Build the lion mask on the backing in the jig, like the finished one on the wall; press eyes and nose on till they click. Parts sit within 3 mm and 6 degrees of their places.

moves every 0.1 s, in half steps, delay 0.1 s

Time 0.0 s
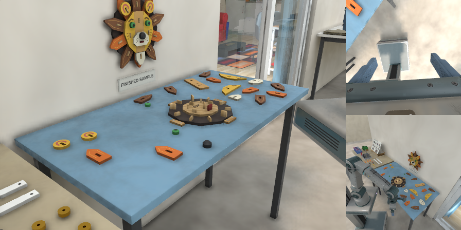C524 R686547556500600500599500513110e659458479

hold
B501500502
B502500506
B505500513
B507500521
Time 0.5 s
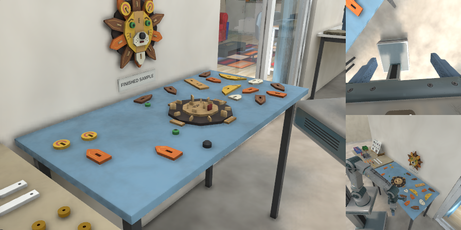C524 R684547557500600500599500514110e658458480

R498500501 B510500528
B512500534
B515501539
B517501545
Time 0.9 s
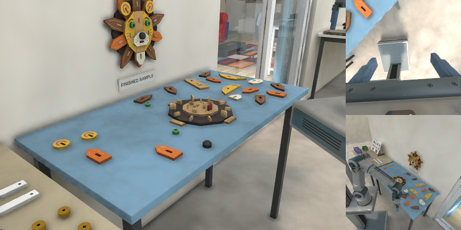C524 R674547563500600500597500522110e655458483

R498500501 B518501549
B520501554
B522501560
B524502565
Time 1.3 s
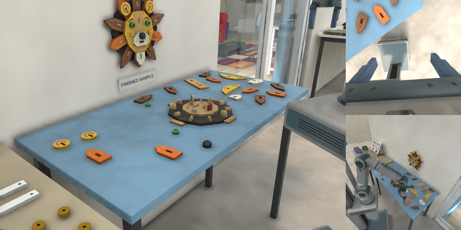C524 R650547573500600500592500539110e645458491

B526502569
B527502572
B528502574
B529502578
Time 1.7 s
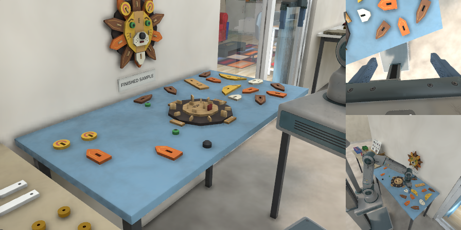C524 R619547580500600500581500558110e631458499

R497500499 B530502581
B531503583
B532503585
B532503585
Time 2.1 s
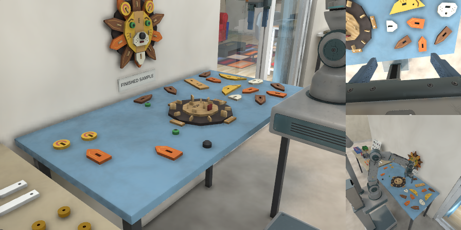C524 R587547579500600500567500574110e619458503

B532503584
B532503584
B531503584
B531503583
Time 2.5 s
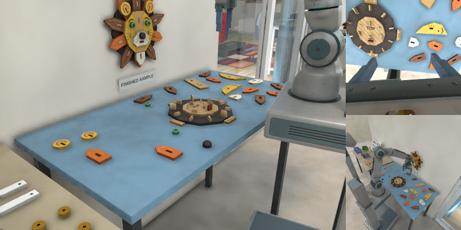C524 R546547568500600500543500590110e596458504

B531503581
B530503578
B529503576
B527502573
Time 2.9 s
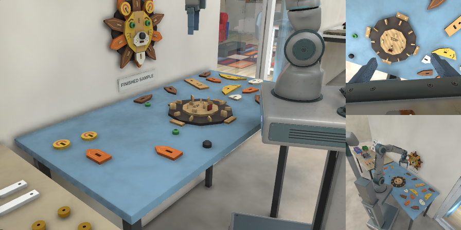C524 R515547550500600500520500598110e579458499

B526502569
R501500502 B525502566
B523502563
B521502558
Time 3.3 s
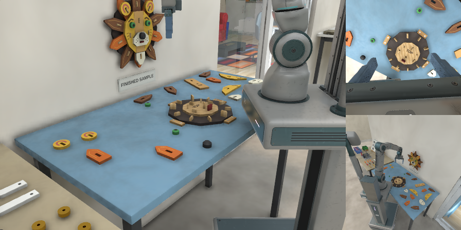C524 R493547529500600500499500600110e567458493

B520502553
B518502548
B516502542
B513501536
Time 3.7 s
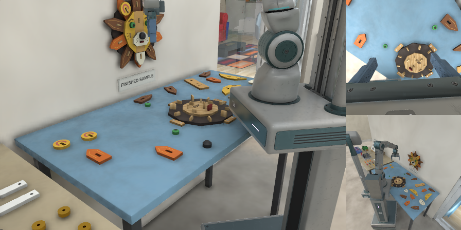C524 R480547512500600500485500599110e558458487

B511501530
R501500502 B509501525
B506501519
R501500502 B504501512
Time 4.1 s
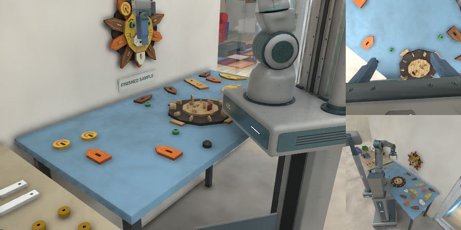C524 R475547503500600500477500597110e554458483

B501501507
hold
hold
hold
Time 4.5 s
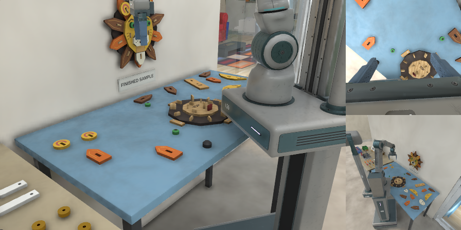C524 R474547502500600500477500597110e554458483

hold
hold
hold
hold
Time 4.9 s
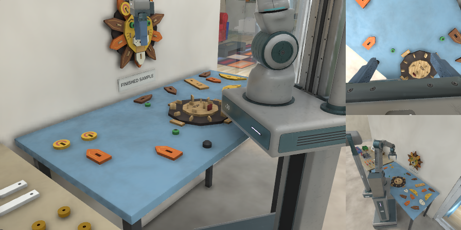C524 R474547501500600500476500597110e554458483

B500500500
B497500506
B492500517
B487500533
R502498499 B481499549
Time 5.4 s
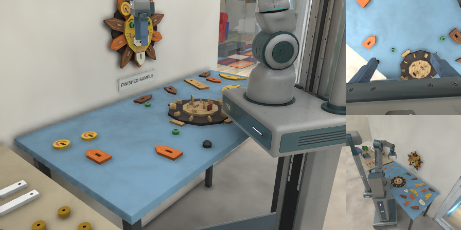C524 R476547500500600500474500597110e557458482

R501500497 B476498562
B472498572
R502498499 B469497580
B467497585
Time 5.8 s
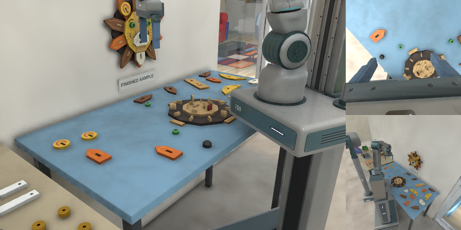C524 R485547483500600500459500591110e569458480

R502500499 B466496587
B466496584
R500500500 B468496579
B470496571
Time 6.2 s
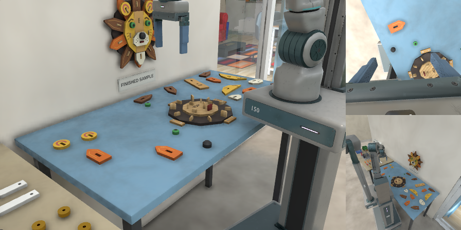C524 R503547463500600500439500579110e585458479

B474497562
R498500501 B478497549
B483498536
R496502502 B489498522
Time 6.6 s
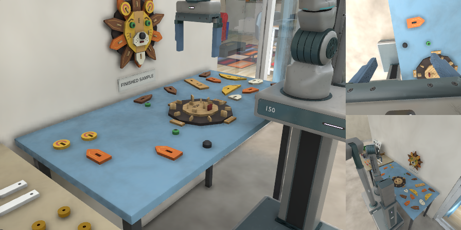C524 R518547451500600500426500567110e595458481

B495498509
hold
R498500501
hold
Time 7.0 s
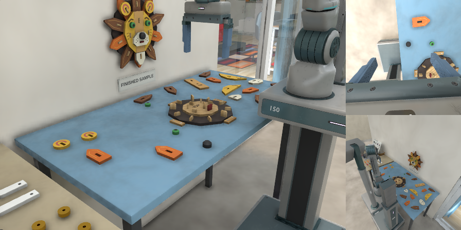C524 R521547450500600500424500565110e596458481

hold
hold
R489512501500506500460 B500500500
R476526501500514500460
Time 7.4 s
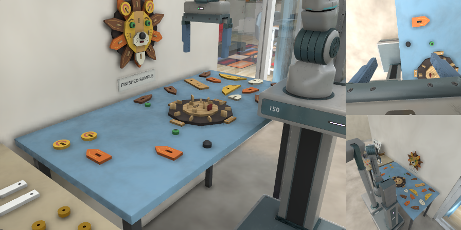C524 R521547450500600500424500565110e596458481

R454548502500526500464
R436564500500536500500
R417572503500546500500
R405572502500554500500
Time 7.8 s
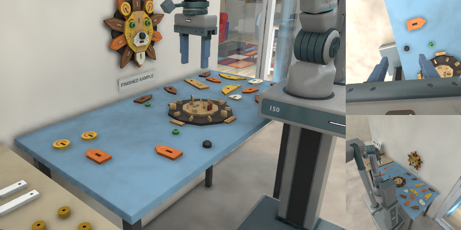C524 R509558450500600500440500580062e582464472

R402572504501558502500
R401574502499558503500
R401574502499556503500
R400574505500556500500
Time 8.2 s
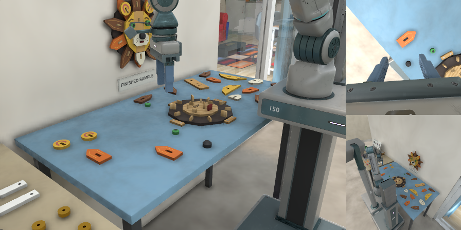C524 R491572451500600500474500596062e567474464

R401574502500558500500
R401574502499558503500
R401572502499556503500
R400572505499556503500
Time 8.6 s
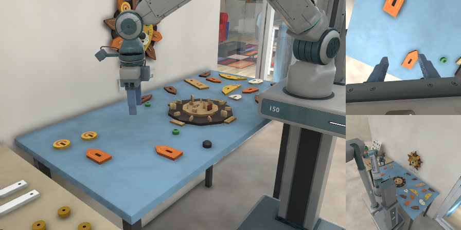C524 R469588451501600500516500599062e549493458

R403574503499556503500
R410574502499552503500
R427572500500542500500
R446568500498532501500
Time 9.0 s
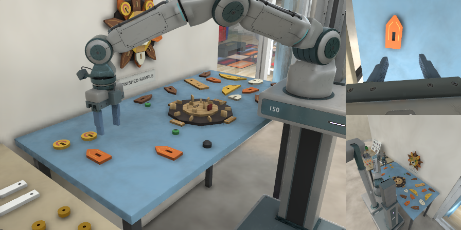C524 R447605452500600501557499582062e529527460

R469552500499518503500
R487532500499508503500
R496514497
R499506498
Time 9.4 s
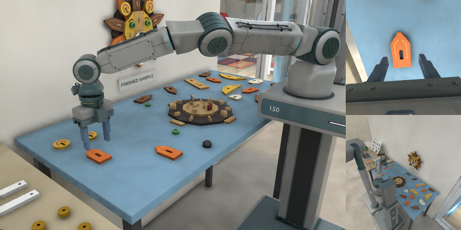C524 R441615452500600500566500575062e526538463

hold
hold
R497512499
R495524498
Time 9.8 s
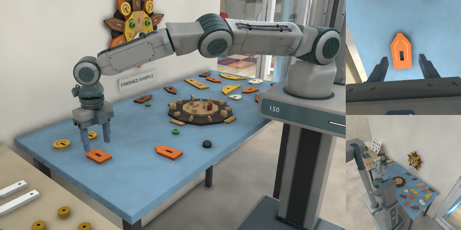C524 R441617452500600500566500575062e526539463

R493534499
R496536500
R498526501
R500514500500500500460
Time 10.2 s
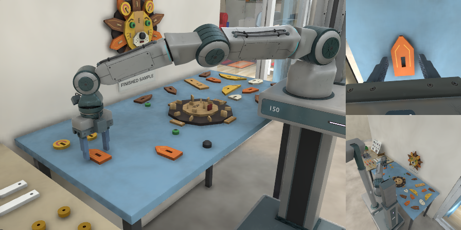C524 R440623452500600500566500575062e525546465

R500506500500500500460
R500504500500500500460
R500502500500500500490
R500502500500500500490
R500502500500500500490
hold
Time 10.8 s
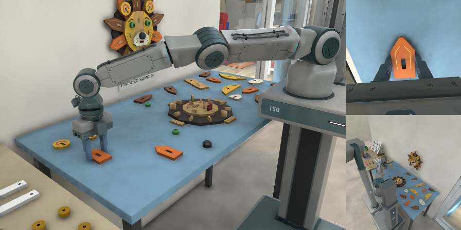C524 R440624452500600500566500575045e525547465

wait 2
R500488500
R501472502
R511446508500492500500
R526430521500480500500
R547430537500466500500
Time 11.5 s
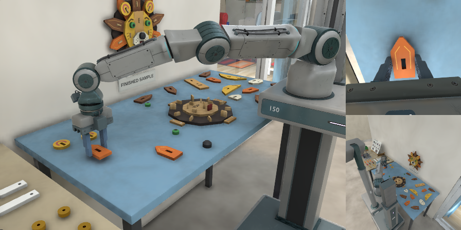C524 R441616453500600500563500578045e527533463

R567446554502452499500
R584466568502440499500e546376504
R598484577502430499500e547386519
R608496583501426497500e545396538
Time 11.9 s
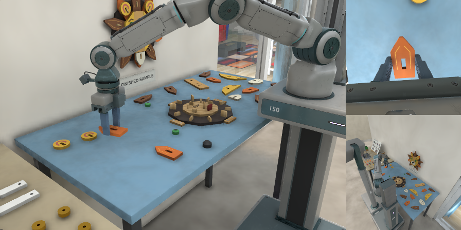C524 R454607463499600500535500594045e534512463

R608498585501424497500
R607500586501424497500
R606500584501424497500
R606500584500424500500
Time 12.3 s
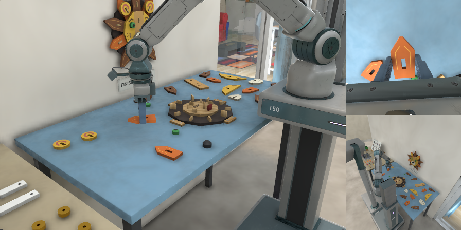C524 R477607481500600500480500598045e543492473

R606498584500424500500
R605498582501426497500
R601500579501428497500
R587514569499438498500
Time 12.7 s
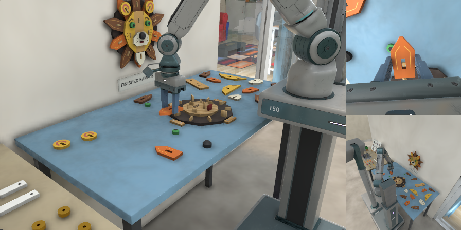C524 R502607501500600500426500567045e555477493

R568526553500450500500
R541532533500468500500
R521528516500484500500
R508518507
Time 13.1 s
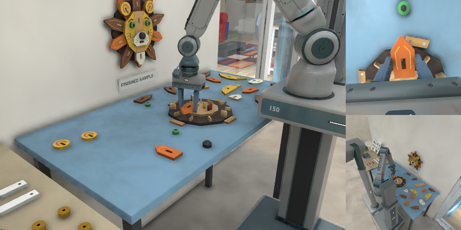C524 R515612511500600500409500541045e555477502

hold
R500500500
hold
hold
R501502497
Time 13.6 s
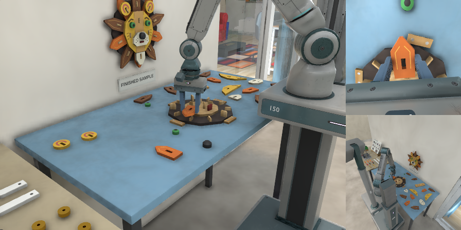C524 R515613511500600500408500539045e555477503

R503504496
R505508496
R505514496
R503518496501500497500
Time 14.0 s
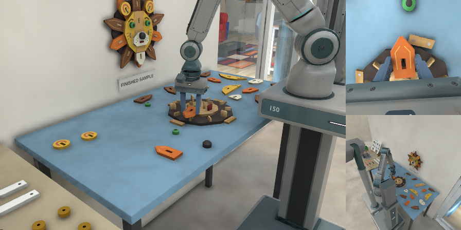C524 R516615510500600500408500539045e554478502

R501518497
R500516500500500500500
R500512500
R500512500
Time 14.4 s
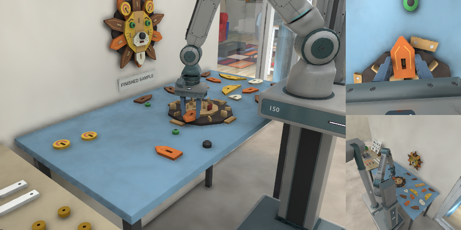C524 R516619510500600500408500539045e551480502

R500512500
R500512500
R500512500
R500508500
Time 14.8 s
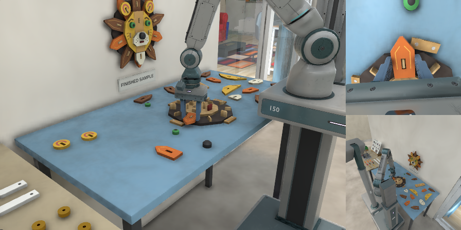C524 R516621510500600500408500539045e549482503

hold
hold
R500502500500500500510
R500502500500500500508
